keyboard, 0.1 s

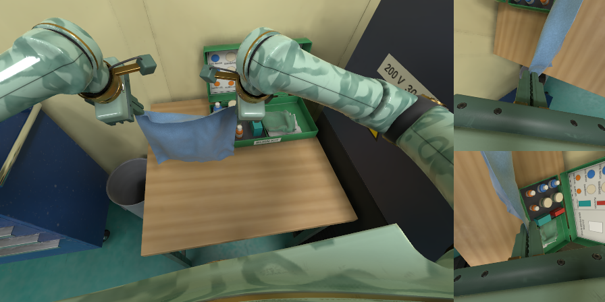R 31 363 368, -14 89 44, -4 -45 89, 2. L -207 343 347, 4 89 45, 17 44 -88, 2. Base. Head -11 56. Camera 687, 0 83 56, 100 0 0

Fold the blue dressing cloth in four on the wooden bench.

R> d2 r2 l1 z3 L> a1 f3 s1 e1 j1 z3
